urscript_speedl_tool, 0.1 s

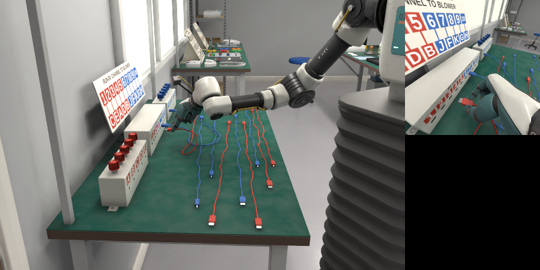R -108 428 1236, -52 86 -3, -8 -2 100, 5, tips 15 32 124, 16 58 125, 7 45 63, -10 43 56, -22 41 51. Base. Camera 507, 0 35 94, 100 1 0

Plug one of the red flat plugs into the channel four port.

speedl(in_tool([0.015, 0.086, 0.097, -0.21, -0.04, 0.37]), a=5)
rq_move(255)
set_thumb([0.000, 0.000, 0.000])
set_index([0.000, 0.000, 0.000])
set_middle([0.000, 0.000, 0.000])
set_ring([0.000, 0.000, 0.000])
set_little([0.000, 0.000, 0.000])
set_base([0.000, 0.000, 0.00])
